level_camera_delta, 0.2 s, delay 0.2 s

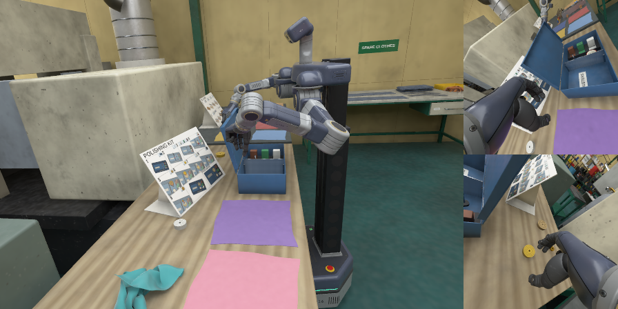R -38 421 1648, 0 100 0, -73 0 -68, 60, tips 15 9 125, 24 84 125, 7 84 125, -10 40 66, -21 39 60. L 12 334 936, -6 98 17, 34 18 -92, 36, tips 15 -21 124, 24 -72 125, 6 -72 126, -10 -40 66, -22 -39 59. Base. Camera 603, -3 35 94, 100 8 0

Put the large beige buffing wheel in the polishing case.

R503498499500500500501t500500500i500500500m500501500r500500500l500500500 L503499499500500500499t500500500i500500500m500501500r500500500l500500499 B519487513
